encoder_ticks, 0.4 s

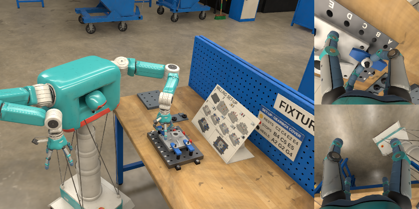R joints 124 101 -124 139 -79 73 133, 289 -360 166, -1 0 -100, -17 98 0, 126, tips 0 -73 123, 72 0 123, 0 72 123, -72 0 123. L joints 71 57 -69 108 -95 86 -66, 439 225 79, 0 -1 -100, -66 -75 0, 23, tips 0 20 111, 80 0 120, 0 -17 112, -86 0 116. Torso joints 448. Base. Camera 1200 -866 1079, -51 68 -53, 77 63 6
3454,3201,637,3634,1154,2878,3557,126,0,-73,123,72,0,123,0,72,123,-72,0,123,2851,2701,1267,3279,963,3028,1292,23,0,20,111,80,0,120,0,-17,112,-86,0,116,448,0,0,2048

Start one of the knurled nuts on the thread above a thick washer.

3454,3201,637,3634,1154,2878,3557,126,0,-73,123,72,0,123,0,72,123,-72,0,123,2854,2703,1269,3282,967,3030,1293,38,0,25,111,91,0,113,0,-26,112,-93,0,111,448,0,0,2048
